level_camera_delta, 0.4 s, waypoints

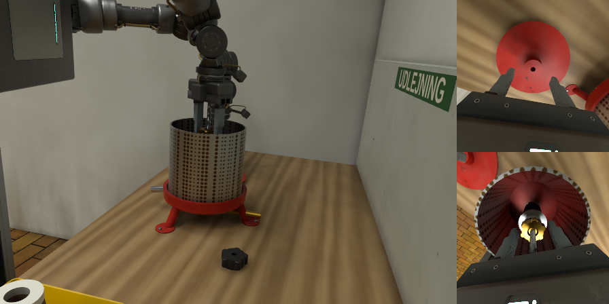R -37 199 854, 1 100 0, 70 0 -71, 61. L -12 336 1127, 0 100 0, 1 0 -100, 72. Base. Camera 426, 2 28 96, 100 -7 0

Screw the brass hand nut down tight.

R500500499500398500500 L500500500 B500500500
